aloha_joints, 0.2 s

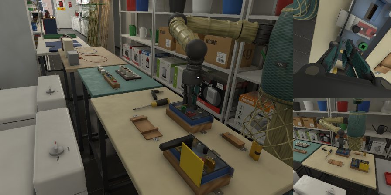R joints 98 35 77 109 94 81 -25, 689 -54 78, 0 -2 -100, 99 14 -1, 13. Torso joints 637. Camera 1216 625 452, -38 -83 -40, -91 41 2
[1.711, 0.612, 1.347, 1.896, 1.635, 1.415, -0.443, 0.11, 0.637]

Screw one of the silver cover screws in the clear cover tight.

[1.710, 0.612, 1.346, 1.895, 1.634, 1.415, -0.443, 0.00, 0.637]
